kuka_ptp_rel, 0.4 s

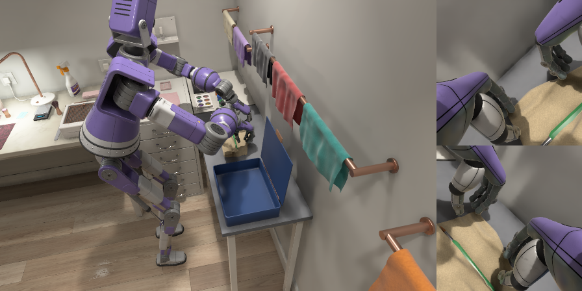R joints 78 22 -92 91 26 -61 70, 479 20 768, -8 0 -100, 96 28 -8, 22, tips 15 29 124, 21 65 125, 4 66 125, -13 67 122. L joints 59 41 -62 95 32 -56 41, 503 147 766, -11 0 -99, -97 23 11, 23, tips 15 -28 125, 21 -66 125, 4 -66 125, -13 -67 122. Torso joints 459. Base. Camera 232 -1137 1757, 8 75 -65, 99 -16 -6

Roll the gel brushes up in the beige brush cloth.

R: PTP_REL {A1 -1.99, A2 -0.18, A3 -0.37, A4 -0.49, A5 -7.11, A6 0.49, A7 3.07}
R: GRIP(24.2)
R: SET_thumb({thumb_x 0.0, thumb_y 1.2, thumb_z -1.0})
R: SET_index({index_x 0.0, index_y -0.9, index_z -0.7})
L: PTP_REL {A1 -2.26, A2 -1.03, A3 0.13, A4 -1.08, A5 -6.36, A6 5.04, A7 1.34}
L: GRIP(23.3)
